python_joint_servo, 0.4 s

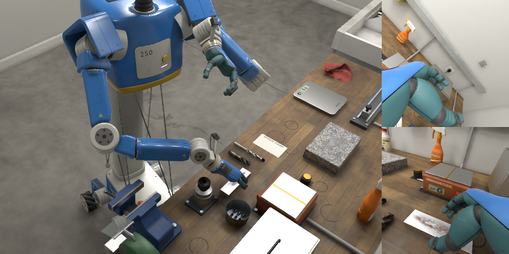R joints 46 28 -61 86 42 -41 60, 581 81 920, -14 49 -86, 96 27 0, 58, tips 15 11 125, 21 83 125, 4 84 125. L joints 60 25 -28 134 19 -103 154, 528 -29 1375, 57 -81 -8, -72 -55 43, 63, tips 15 -7 125, 21 -85 126, 4 -85 125. Torso joints 727. Base. Camera 1278 -727 2127, -57 47 -68, 58 81 7
right.servo_j([0.808, 0.484, -1.062, 1.496, 0.733, -0.711, 1.052])
right.gripper.move(0.058)
right.move_thumb(0.015, 0.011, 0.125)
right.move_index(0.021, 0.083, 0.125)
right.move_middle(0.004, 0.084, 0.125)
left.servo_j([1.041, 0.430, -0.482, 2.336, 0.340, -1.792, 2.689])
left.gripper.move(0.063)
left.move_thumb(0.015, -0.007, 0.125)
left.move_index(0.021, -0.085, 0.126)
left.move_middle(0.004, -0.085, 0.125)
torso.move(0.727)
base.move(0.000, 0.000, 0.000)

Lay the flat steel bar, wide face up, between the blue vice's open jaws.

right.servo_j([0.789, 0.455, -1.071, 1.452, 0.708, -0.679, 1.045])
right.move_thumb(0.015, 0.010, 0.125)
left.gripper.move(0.047)
left.move_thumb(0.014, -0.014, 0.125)
left.move_index(0.021, -0.078, 0.126)
left.move_middle(0.004, -0.077, 0.125)
